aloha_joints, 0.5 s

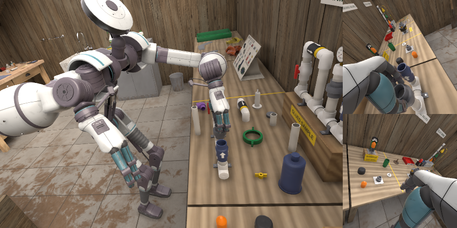R joints 109 113 -71 135 -109 76 -124, 439 -568 338, 1 1 -100, 85 -52 1, 119, tips 21 -14 152, 30 130 154, 6 130 155. L joints 94 23 -71 109 60 -70 23, 645 -159 202, 0 -2 -100, -53 84 -2, 38, tips 21 -28 153, 34 -86 154, 9 -85 154. Torso joints 459. Base. Camera 802 -898 757, -39 76 -52, 92 35 -18
[1.647, 0.406, -1.236, 1.899, 1.055, -1.229, 0.404, 0.32, 0.021, -0.028, 0.153, 0.034, -0.086, 0.154, 0.009, -0.085, 0.154, 1.908, 1.976, -1.236, 2.354, -1.899, 1.323, -2.160, 1.00, 0.021, -0.014, 0.152, 0.030, 0.130, 0.154, 0.006, 0.130, 0.155, 0.459, 0.000, 0.000, 0.000]

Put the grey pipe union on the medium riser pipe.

[1.696, 0.434, -1.216, 1.935, 1.128, -1.252, 0.359, 0.49, 0.022, -0.018, 0.153, 0.034, -0.098, 0.154, 0.009, -0.098, 0.155, 1.910, 1.976, -1.232, 2.356, -1.897, 1.326, -2.159, 1.00, 0.021, -0.014, 0.152, 0.030, 0.130, 0.154, 0.006, 0.130, 0.155, 0.459, 0.000, 0.000, 0.000]
